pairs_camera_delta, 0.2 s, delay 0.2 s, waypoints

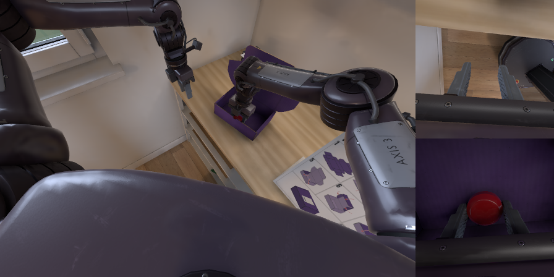R 147 -96 739, 0 47 88, 73 60 -32, 51. L -85 -185 594, 10 49 87, 57 69 -45, 40. Base. Camera 631, 0 -47 -89

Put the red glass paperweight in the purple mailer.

R: position x=+0 y=+2 z=+4 rotation rx=+0.1 ry=+0.0 rz=+0.0 grip=+13 | L: position x=+0 y=+0 z=+0 rotation rx=+0.0 ry=+0.2 rz=+0.3 | base forward=+0 left=+0 turn_left=+0.0
